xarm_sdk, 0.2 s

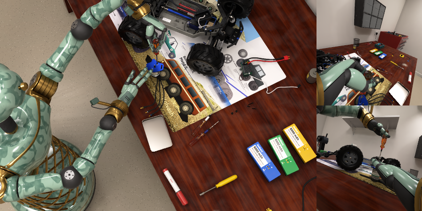R 334 321 775, -21 69 -69, 58 66 48, 24, tips 46 87 63, 22 120 81, 4 128 86. L 409 384 960, 17 -78 -60, -94 -31 14, 0, tips 13 -35 103, 15 -42 104, 6 -39 51. Camera 682 -334 2443, -13 34 -93, 95 31 -2
right.set_servo_cartesian([333.8, 320.9, 775.4, 145.0, -32.9, 159.3])
right.set_gripper_position(257)
right.move_thumb(46.3, 87.3, 62.6)
right.move_index(22.4, 120.4, 81.4)
right.move_middle(3.6, 128.1, 85.7)
left.set_servo_cartesian([408.7, 383.7, 960.0, 166.6, -51.8, -60.9])
left.set_gripper_position(0)
left.move_thumb(12.7, -35.0, 103.0)
left.move_index(14.9, -42.2, 103.8)
left.move_middle(5.6, -38.5, 51.3)

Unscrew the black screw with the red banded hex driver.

right.set_servo_cartesian([333.5, 320.7, 774.5, 145.3, -33.2, 159.0])
right.set_gripper_position(240)
right.move_thumb(46.4, 87.2, 62.6)
right.move_index(22.5, 120.4, 81.5)
right.move_middle(1.7, 124.6, 89.2)
left.set_servo_cartesian([410.4, 384.7, 957.1, 166.5, -51.8, -53.4])
left.move_thumb(15.7, -61.0, 89.0)
left.move_index(17.9, -22.2, 92.8)
left.move_middle(5.5, -37.9, 52.8)
